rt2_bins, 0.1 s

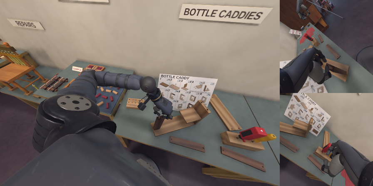R 468 -361 315, 0 1 -100, 88 48 1, 7, tips 18 31 106, 18 63 108, 7 44 74, -10 40 66, -21 39 59. L 364 105 234, 0 0 -100, -23 97 0, 7, tips 18 -31 106, 18 -63 108, 6 -44 74, -10 -40 66, -22 -39 59. Base. Head 40 51. Camera 108 49 726, 48 41 -77, 64 -77 0

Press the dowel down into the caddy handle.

0 128 128 128 128 128 128 236 128 128 128 128 128 128 128 128 128 128 128 128 128 128 128 128 127 127 128 128 128 237 128 128 128 128 128 128 128 128 129 128 128 128 128 128 128 128 128 128 128 128
